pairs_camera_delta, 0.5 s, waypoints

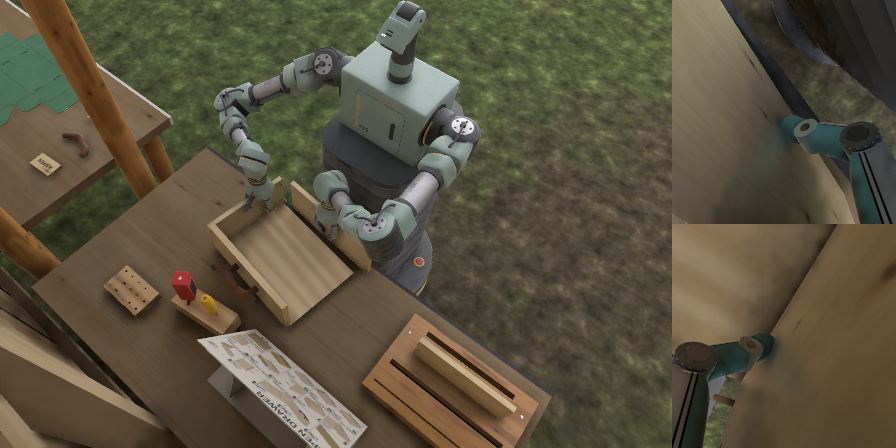R -243 -59 1589, -2 53 85, -67 -64 38, 8, tips 0 -16 145, 5 9 141, -5 9 141. L -16 12 1535, 0 50 86, 71 -61 35, 22, tips 0 6 143, 16 -19 151, -17 -19 151. Base. Camera 2141, 2 -52 -86

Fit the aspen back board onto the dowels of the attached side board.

R: position x=+0 y=+7 z=+14 rotation rx=+0.7 ry=+0.1 rz=+0.2 grip=+39 thumb thumb_x=+0 thumb_y=+41 thumb_z=-36 index index_x=-34 index_y=-25 index_z=-45 middle middle_x=+35 middle_y=-25 middle_z=-45 | L: position x=-14 y=+8 z=+1 rotation rx=-0.1 ry=+0.2 rz=-0.1 grip=-2 thumb thumb_x=+0 thumb_y=-27 thumb_z=-22 index index_x=-1 index_y=+19 index_z=-3 middle middle_x=+1 middle_y=+18 middle_z=-3 | base forward=+0 left=+0 turn_left=+0.0
